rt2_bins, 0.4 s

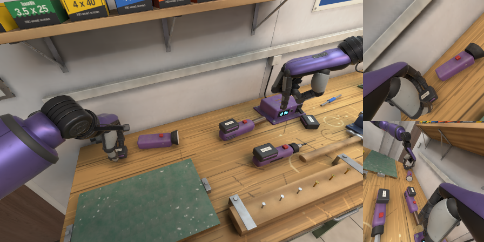R 675 -370 154, 8 18 -98, 62 76 19, 0, tips 37 77 141, 31 80 217, 11 76 130, -18 70 116, -39 67 105. L 799 353 53, 1 9 -100, -99 14 0, 46, tips 27 -45 218, 42 -117 219, 11 -117 219, -18 -75 98, -39 -73 89. Camera 238 178 585, 75 -18 -63, -30 -95 -10

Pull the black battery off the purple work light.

0 115 54 130 110 135 156 254 128 128 128 128 128 128 128 128 128 128 128 128 128 128 128 128 129 118 128 128 128 208 128 128 128 128 128 128 128 128 128 128 128 128 128 128 128
